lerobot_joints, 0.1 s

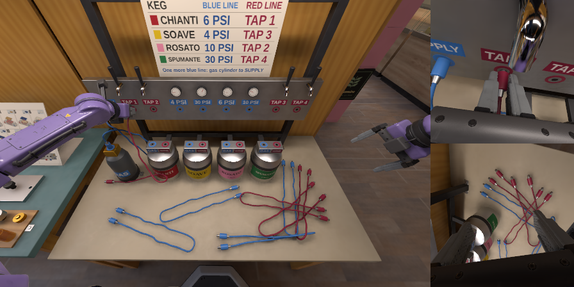R joints 108 96 87 106 65 104 43, 454 -478 334, 31 14 -94, -85 -41 -34, 94. L joints 94 66 86 95 -106 -54 -123, 683 364 320, 79 1 -62, 1 -100 0, 17. Torso joints 764. Base. Head 1 48. Camera 127 0 739, 67 1 -74, 1 -100 0
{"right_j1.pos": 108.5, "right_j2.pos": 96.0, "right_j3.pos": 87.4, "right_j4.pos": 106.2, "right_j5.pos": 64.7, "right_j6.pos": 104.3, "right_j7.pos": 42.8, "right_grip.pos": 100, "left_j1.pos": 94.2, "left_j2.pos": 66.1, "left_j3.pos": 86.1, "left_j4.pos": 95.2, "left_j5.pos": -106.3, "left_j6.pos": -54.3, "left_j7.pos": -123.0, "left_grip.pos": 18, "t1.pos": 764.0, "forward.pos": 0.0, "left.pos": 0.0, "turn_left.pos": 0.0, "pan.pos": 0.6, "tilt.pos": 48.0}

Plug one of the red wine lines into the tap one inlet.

{"right_j1.pos": 108.3, "right_j2.pos": 95.4, "right_j3.pos": 87.2, "right_j4.pos": 105.6, "right_j5.pos": 64.8, "right_j6.pos": 104.0, "right_j7.pos": 43.0, "right_grip.pos": 100, "left_j1.pos": 93.6, "left_j2.pos": 64.3, "left_j3.pos": 85.9, "left_j4.pos": 92.4, "left_j5.pos": -107.2, "left_j6.pos": -51.9, "left_j7.pos": -123.7, "left_grip.pos": 0, "t1.pos": 764.1, "forward.pos": 0.0, "left.pos": 0.0, "turn_left.pos": 0.0, "pan.pos": 0.6, "tilt.pos": 48.0}
